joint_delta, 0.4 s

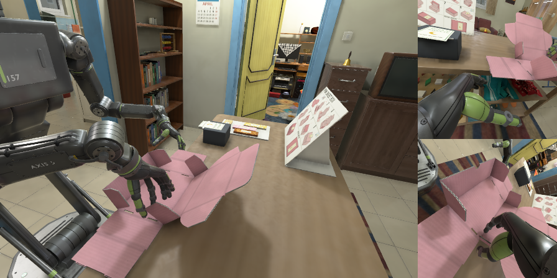R joints 51 21 -45 71 61 -77 -71, 572 -122 836, 32 -21 -92, -6 97 -24, 52, tips 19 21 125, 21 71 126, 4 106 125, -12 107 121, -28 104 102. L joints -10 21 18 92 75 -59 -7, 404 289 748, 10 -74 -66, -99 -13 0, 96, tips 56 13 116, 21 -106 124, 4 -106 125, -13 -107 122, -28 -104 102. Torso joints 419. Base. Camera 820 -457 1240, -25 85 -45, 95 31 5

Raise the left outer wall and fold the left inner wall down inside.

R493500499494498510493499t500500500i500501500m500500500r500500500l500500500 L507495492495491506501500i500499500m500500500r500500500 B500500500
